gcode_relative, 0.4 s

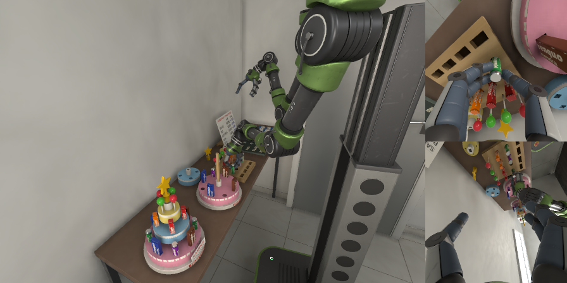R 409 -439 1262, 31 53 -79, -87 50 0, 100, tips 0 -59 146, 12 58 147, -12 58 147. L 418 -175 899, 6 -7 -100, 75 66 0, 12, tips 0 17 145, 12 -13 147, -12 -13 146. Base. Camera 172 773 1514, 32 -85 -42, -94 -34 -5

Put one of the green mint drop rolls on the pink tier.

T1 G91 G1 X0.0 Y0.0 Z0.0 A0.0 B0.0 C0.0 S100.1
T2 G91 G1 X0.4 Y0.3 Z9.1 A0.0 B0.0 C0.0 S0.0
T2 M100 (thumb) 0.0 -4.0 -2.1
T2 M100 (index) 0.0 3.3 -1.6
T2 M100 (middle) 0.0 2.7 -1.1
